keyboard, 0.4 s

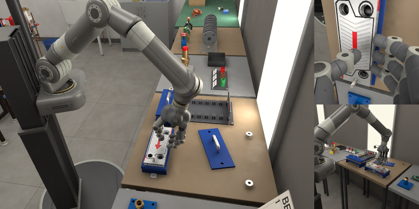R 3 704 752, -28 96 6, 94 29 -19, 18, tips 0 -22 176, 30 19 178, 0 20 178, -30 19 178. Base. Camera 1647, -3 58 82, 100 5 0

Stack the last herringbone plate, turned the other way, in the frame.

> d41 r32 w36 k1 l6 x3 thumb 0 2 -1 ring 0 1 0
